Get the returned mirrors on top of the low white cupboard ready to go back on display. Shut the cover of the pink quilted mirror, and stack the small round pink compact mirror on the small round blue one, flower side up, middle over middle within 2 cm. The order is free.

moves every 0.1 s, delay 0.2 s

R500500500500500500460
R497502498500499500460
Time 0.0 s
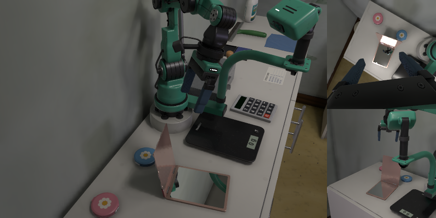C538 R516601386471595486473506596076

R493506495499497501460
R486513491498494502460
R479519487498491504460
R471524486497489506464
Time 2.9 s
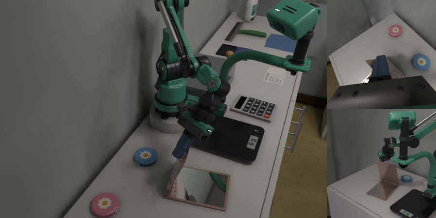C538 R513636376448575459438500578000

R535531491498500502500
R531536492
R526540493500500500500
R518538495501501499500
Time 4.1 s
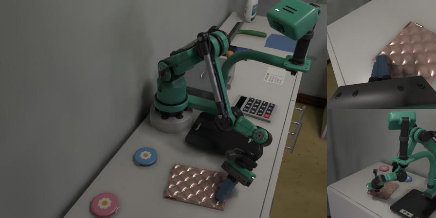C538 R536666369444571457439500579000

R497485500502504498540
R489477500503507497540
R478476500503509496540
R464484500503511495540
R453494499503512494540
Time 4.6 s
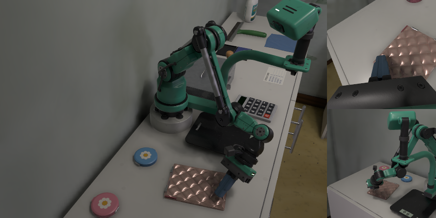C538 R533659369444574463444500583000

R448500498503512494540
R447501498503512494530
R446502498502512494500
R447502498502512495500
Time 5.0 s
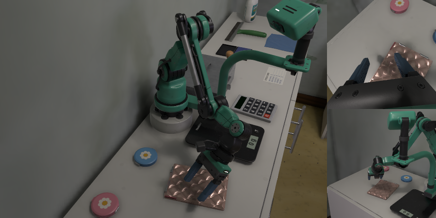C538 R513657369446580476459500591075

R447502498502512495500
R448501498502512494500
R451501499501512494500
R455501499501511495500
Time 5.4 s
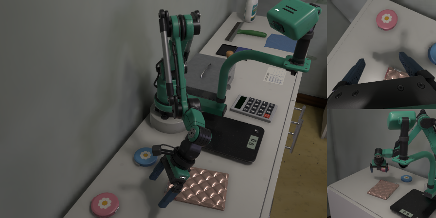C538 R488658368450586489478500597076

R466501498501508496500
R477501499500505498500
R489501500500502499500
R496500500
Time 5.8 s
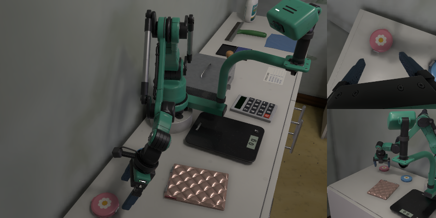C538 R474658368455589495489500599076

hold
hold
R496505500
R491510499
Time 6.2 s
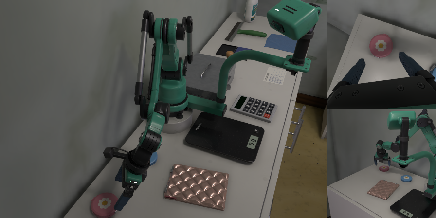C538 R472658368455589496490500600076

R487514499
R485516499
R486516499
R488513499
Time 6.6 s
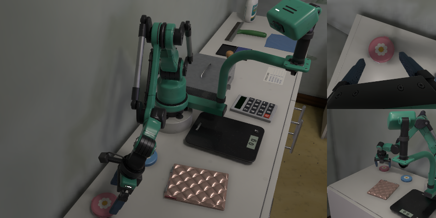C538 R468663368455589496490500600076

R491510499
R493508499500500500493
R495506500
hold
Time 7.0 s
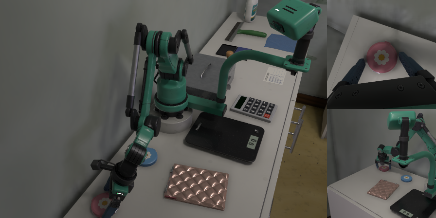C538 R463668367455589496490500600076

R499501500500500500493
hold
R500501500500500500493
hold
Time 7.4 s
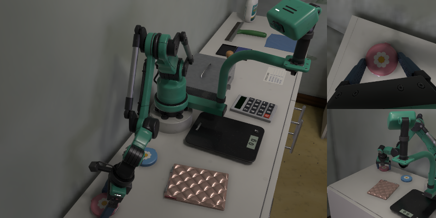C538 R463669367455589496490500600069

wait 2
R500493500
R501484500
R502473502500502500500
R503468506500504500500
R506474512500508500500
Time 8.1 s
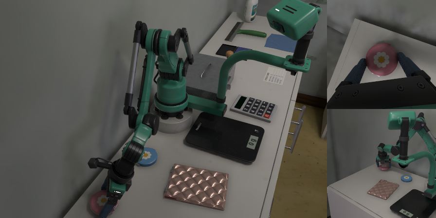C538 R463663368455589496491500600069

R510485518500512500500
R513493524500515500500
R515496528500517500500
R516498529500518500500
